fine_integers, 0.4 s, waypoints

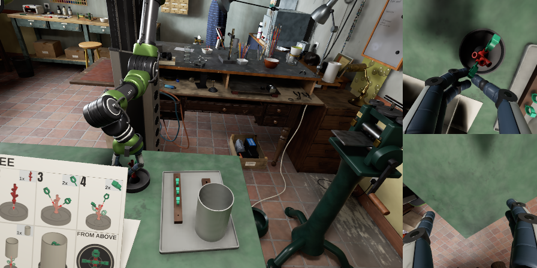R 700 -198 203, 1 0 -100, 95 -31 1, 126, tips 0 -75 146, 12 74 147, -12 74 147. L 580 327 90, 3 -14 -99, -40 91 -14, 1, tips 0 11 145, 12 -10 147, -12 -4 145. Base. Camera 1060 661 631, -82 -16 -56, -25 97 9
70018,-19757,20320,25380,18438,59,12610,0,-7487,14558,1152,7364,14674,-1151,7363,14674,57996,32704,8985,-6368,30631,-2213,92,0,1107,14485,1151,-997,14665,-1151,-392,14500,0,0,0

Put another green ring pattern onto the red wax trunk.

70023,-19775,20313,25381,18440,62,12610,0,-7483,14560,1151,7360,14675,-1152,7360,14675,57753,32734,8619,-6364,30626,-2204,0,0,778,14375,1151,-331,14393,-1152,-375,14499,-12,-2,-1
